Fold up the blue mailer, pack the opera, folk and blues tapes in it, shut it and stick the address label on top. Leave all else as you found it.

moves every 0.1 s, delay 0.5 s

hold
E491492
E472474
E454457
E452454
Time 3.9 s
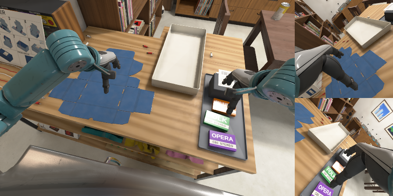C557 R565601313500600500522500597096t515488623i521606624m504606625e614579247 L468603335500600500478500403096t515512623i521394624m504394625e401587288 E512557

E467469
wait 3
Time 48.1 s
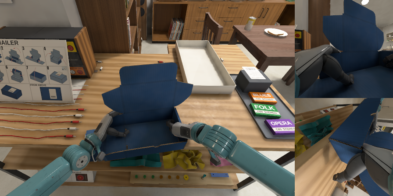C546 R538632335529561573404520522071t515504625i521590625m504590625e601601250 L477633339577549539508554416061t517491621i521415626m504415626e402608243 E500546

R500499502489498503500t500511500i499500500 Li499500500
R498499501484497505500t500511500i499500500m499500500 Lt484510498
R497499500482497505500t500510500i500501500
R496499500482497505500t500509500i501500500
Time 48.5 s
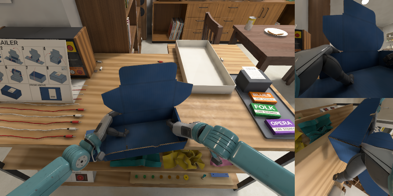C546 R538631335529559575404519521072t515504625i521591625m505591625e601601250 L477633339577549539508554416060t517491621i522416625m504415626e402608243 E500546

R496499501482497505500t500509500m501500500 Lt484509497
R496500500482497505500t500505500
R496500500483497504500t500504499i500493500m500495500
R496499501483497504500t500499500i500497500m500497500 L499509500
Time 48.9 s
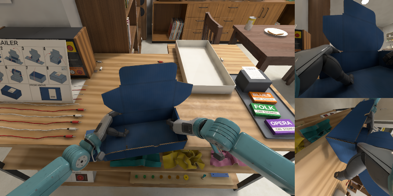C546 R537631335523572566403518515062t515514625i520591625m504591625e603596257 L477633339577550539508554416061t516491621i521416625m504415626e402607243 E500546

R496499501482497505500t500502500i500493500m500492500 Lt484510498i501501500
R496500501482497505500t500501500i500490500m500489500
R497501501483496504500i500488500m500488500
R496501501483496504500t500502500i500488500m500488500
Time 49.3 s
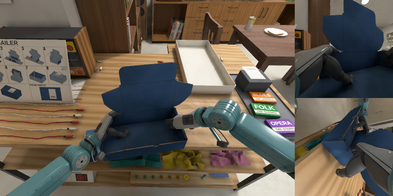C546 R535631334516586548401514508053t515523625i521591625m504591625e602593263 L477633339577550539508554416060t516491621i521416625m504415626e402608243 E500546

R496500501483497505500i500489500m500489500 Lt483509497
R497500501487498503500t501510498i499494499m500498500
R499500501494499501500t499500500i500498500m500499500
Rt500501500i500498500m500499500
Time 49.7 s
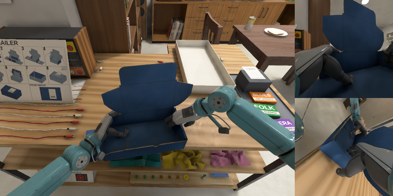C546 R533631333506598521400507499041t515524624i521580625m504581625e597589272 L477633339577549539508554416060t516491621i521416625m504415626e402608243 E500546

R500501501t501508498i500491499m500494499
Rt500498500i500498500m500498500
Rt500502500i500498500m500499500
Rt499493502i500504501m500500501 Li500499500
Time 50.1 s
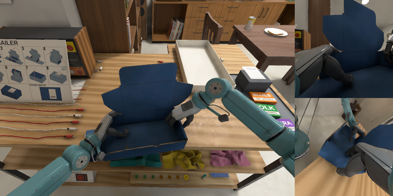C546 R532631332500600501400500494027t515527624i521569625m504570625e592588277 L477633338577549539508554416060t516491621i521416625m504415626e402608243 E500546

R499500501t500496501
Rm500499500
hold
hold
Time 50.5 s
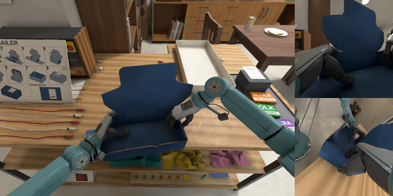C546 R532631332500600500400500494020t516531623i521564625m504568625e592588277 L477633338577549539508554416060t516491621i521416625m504415626e402608243 E500546

Rt500501500i500499500 Lt482510497
R499500501500501500500t500506500i500494500m500495500
Li500501500
R499501500t500505500i500494500m500495500
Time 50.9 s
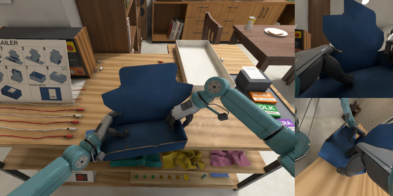C546 R531631332500600500400500494026t515526624i521567626m504567625e592588277 L477633338577549539508554416060t516491621i521415625m504415626e402608243 E500546

Rt500505500i500494500m500495500
R500503501t500504500i500494500m500495500
R500505501t500505500i500493500m500495500
R500507501t500505500i500498500m500499500
R500508501t500505498i500495498m500498499
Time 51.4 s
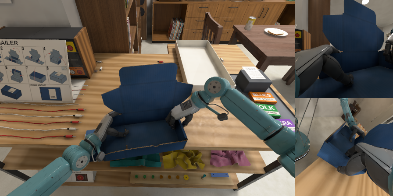C546 R531631332500600500400500495016t515531625i521562626m504563625e592588277 L477633338578549539509554416060t515491621i521416625m504415626e402608243 E500546

R500506500t501516494i499488495m500495498
R500504500t503526488i498481491m500491496
Rt504529486i498480490m501490495
Rt504529486i500479490m501490495
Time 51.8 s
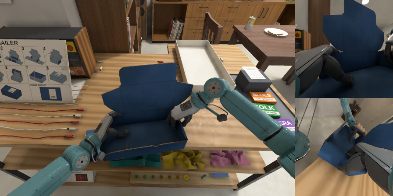C546 R531632332500600501400500495007t515535625i521557626m504559626e592589277 L477633339578549539509554416060t515491621i521416625m504415626e402608243 E500546

L498508501
R500506500499500500500i498480491 L495501500497500501500
R500508500 L491494500492500500500
R500509500 L487490499482499497500t486508498
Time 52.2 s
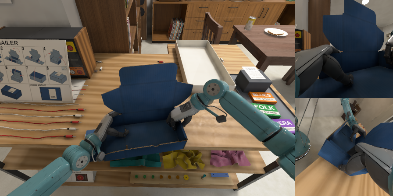C546 R531633332500600500400500495004t514537624i518555625m504557625e591589277 L477633339578549540509554416060t515491621i521416625m504415626e402608243 E500546

L485489497474497494500t493507499
L487489497472492492500t505499503e521512484
L490492497473487493500t514493505
L492496498475481494500t515490504
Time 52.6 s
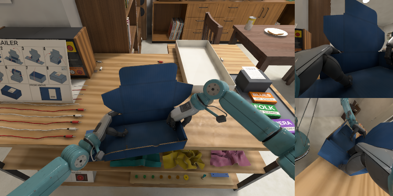C546 R531634332500600500400500495003t515538624i521555625m505557624e591589277 L476632338578551537509549413063t506494620i521416625m504415626e402608241 E500546

L494498499477476495500t510493503
L496499499478474496500e540510498
L497499496481476497500e518504506
L497501486489488502500e494499499
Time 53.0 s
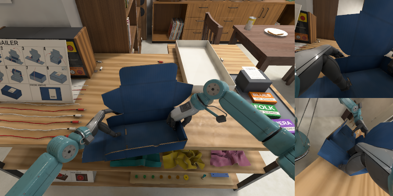C546 R531634332500600500400500495003t515537624i522555625m505557624e591589277 L471627336580555524522510403067t505498622i521416625m504415626e410613234 E500546

L500504475496501508500e484497488
L510504472500508511500
L521504475500509511500
L529503483500509512500m500502499
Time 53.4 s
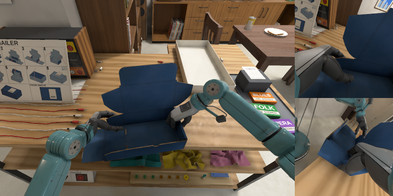C546 R531634332500600500400500495003t515537624i522555625m505557624e591589277 L468627335573560533554478419060t514491625i521416625m504415626e426617232 E500546

L534502492500510512500e508502514
L535501503500508509500e507501526
L534501512500505506500m500499500e506499534
L528500521i500502500e506497536
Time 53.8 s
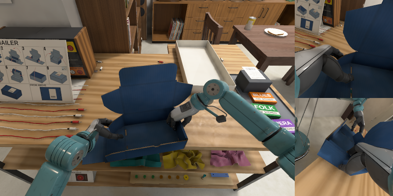C546 R531634332500600500400500495003t515537624i522554625m505557624e591589277 L471628323566570528553483417061t515491625i521414625m504415626e422617228 E500546

L520500525e509496531
L511501517
L502500504
L490499487i500499500
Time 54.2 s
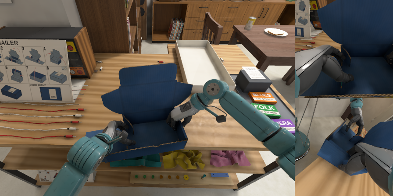C546 R531634332500600500400500495003t515537624i522554625m505557624e591589277 L484629322558578522545490411060t515491625i521415625m504416625e425617233 E500546

L478499475
L465500475i500498500
L456500483
L451500489e454487479
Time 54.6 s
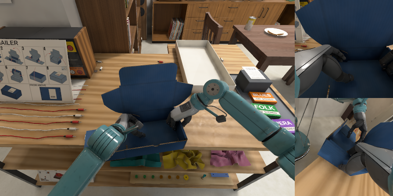C546 R531634332500600500400500495003t515537624i522555625m505557624e591589277 L491629329558579521545491411059t515491625i521417625m504416625e429616245 E500546

L450501491e452482480
L450505488
L453508483
L470507475
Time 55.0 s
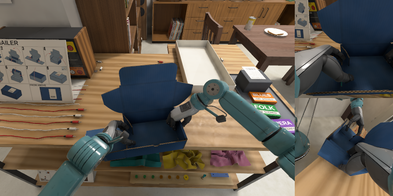C546 R531634332499600500400499495003t515537624i522555625m505557624e591589277 L477628320558579521545491411060t515491625i521416625m504415625e416615234 E500546

L490504470
L507502477
L517502488
L522503501
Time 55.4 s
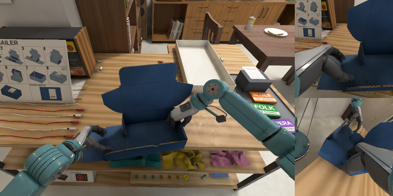C546 R531634332499600500400499495003t515537624i522555625m505557624e591589277 L455630314558579521544491411060t515491625i521415625m504415625e397605223 E500546

L522502511
L514501522
L506500530e507508531
L507499533
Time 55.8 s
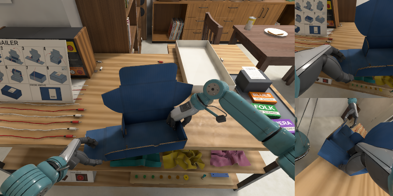C546 R531634332499600500400499495003t515537624i522555625m505557624e591589277 L456631304558579521545491411060t515491625i521415625m504415625e396604213 E500546

L514499532
L524499526t502499499
L530499518
L534500508
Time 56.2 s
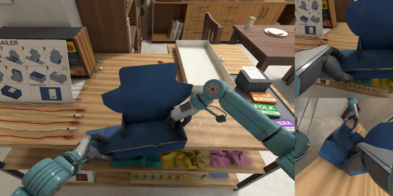C546 R531634332500600500400500495003t515537624i522555625m505557624e591589277 L462631310558579521545491411060t514491625i521415625m504415625e403609219 E500546

L536501499t502499500
L532502491t502500500
L525501486i500501500e516504494
L515501490
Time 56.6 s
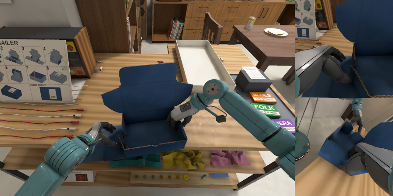C546 R531634332500600500400500495003t515537624i522555625m505557624e591589277 L471631323558579521544491411061t514491624i521415625m504415625e413614234 E500546

L503501497t501501501i501501500
L489500505t501502501
L475498510
L464497505
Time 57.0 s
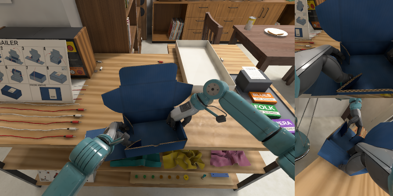C546 R531634332500600500400500495003t515537624i522555625m505557624e591589277 L485631319558579521544491411059t515489624i521415625m504415625e423616234 E500546

L458498497t499501500
L456498492t499500500e459485484
L458499491i499500500
L474499494
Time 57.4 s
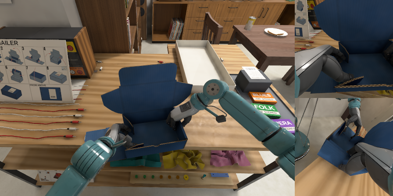C546 R531634332499600500400499495003t515537624i522555625m505557624e591589277 L481631320558579521545491411060t516490625i522416625m504415625e420616235 E500546

hold
L500501501
hold
hold
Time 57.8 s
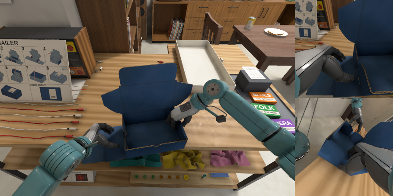C546 R531634332500600500400500495003t515537624i522555625m505557624e591589277 L462630318558579521544491411060t516491625i522416625m504415625e404610228 E500546

L487497483495488491500t499503500i500496500m500497500
L474493466489478481500t499505500i500495500m500495500
R501508499 L466492457486479472500
L464495457487484467500
L467505460491485474500
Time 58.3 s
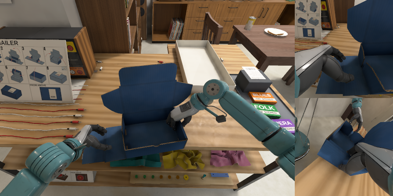C546 R531634332500600500400500495003t515537624i522555625m505557624e591589277 L460630317558579521545491411060t516491625i521416625m504415625e402609227 E500546

L474517466493483486500
L491531480493484500500
L507537496493488509500
L520526508496494509500
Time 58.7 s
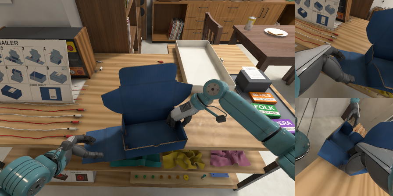C546 R531634333499600500400499495003t515537624i522555625m505557624e591589277 L451627306571566526558467426068t515495625i521412625m504411625e399605211 E500546

L526509511500500505500
L520487506508513503500
L512470501515526504500
L509469500517533507500e437472514
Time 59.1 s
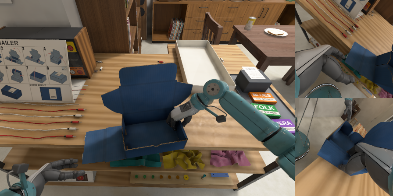C546 R531634333499600500400500495003t515537624i522555625m505557624e591589277 L441633292577552537564445446070t515496625i521411625m504411625e402596189 E500546

L511476501518534510500i501500500e438469524
L514481503517533512500
L516484504516532514500
L519486506515531516500
